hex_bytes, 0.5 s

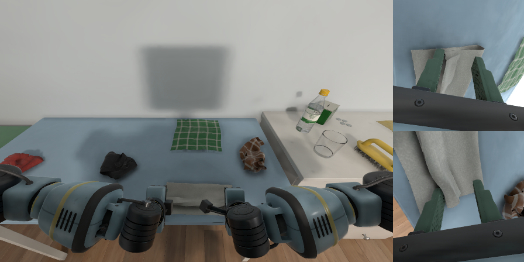R 106 505 237, 1 77 64, 0 -64 77, 39. L -112 505 243, 1 77 63, 2 -63 77, 38. Base. Head 0 40. Camera 1337, 0 64 77, 100 0 0

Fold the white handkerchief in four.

80283A804800800800A1F8018367FC800800800A3E800800800800800
